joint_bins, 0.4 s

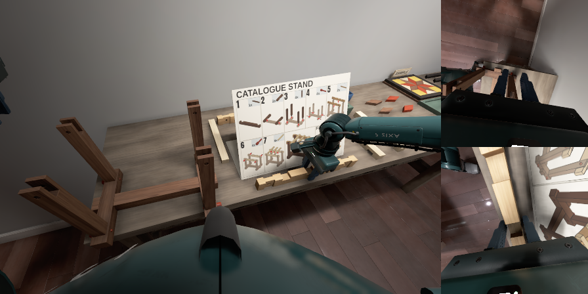R joints 88 51 -120 91 -92 59 -64, 467 -305 821, 0 0 -100, 97 26 0, 35. L joints 115 72 -97 101 89 -116 130, 399 444 1128, -6 25 -97, 97 25 0, 26. Torso joints 424. Base. Head 0 48. Camera 108 0 1351, 67 0 -74, 0 -100 0

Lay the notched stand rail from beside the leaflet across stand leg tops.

128 128 128 128 128 128 128 0 128 128 128 128 128 128 128 61 128 128 128 128 128 128
